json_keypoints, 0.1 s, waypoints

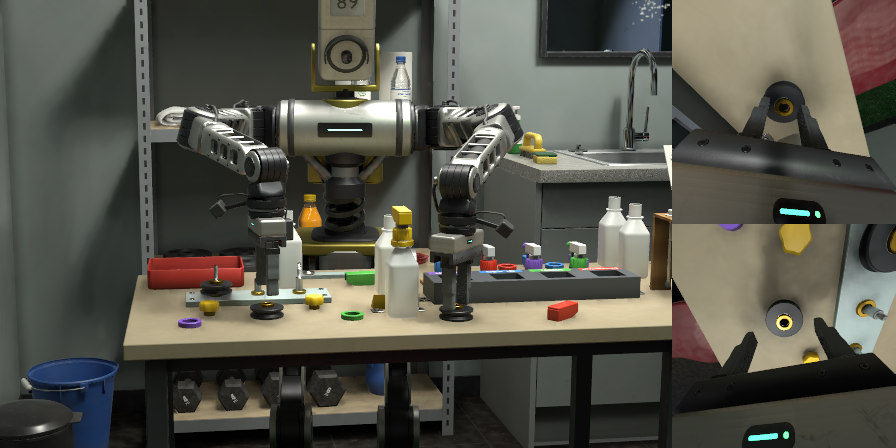R 590 -135 58, 0 0 -100, -96 -27 0, 80. L 600 198 33, 0 0 -100, 83 -56 0, 40. Base. Camera 2453 14 464, -99 -1 -16, -1 100 0
{"right": {"points": [589.6, -135.0, 178.4, 638.3, -121.1, 58.6, 542.0, -148.6, 58.2]}, "left": {"points": [599.6, 198.3, 152.7, 624.4, 181.3, 32.8, 574.8, 214.6, 32.7]}, "base": [0.0, 0.0, 0.000]}

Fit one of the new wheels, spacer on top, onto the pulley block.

{"right": {"points": [589.7, -136.3, 144.8, 638.4, -122.8, 25.0, 541.9, -149.5, 24.6]}, "left": {"points": [599.8, 198.2, 152.9, 624.2, 181.3, 32.8, 574.4, 214.3, 33.0]}, "base": [-0.3, 0.0, 0.000]}
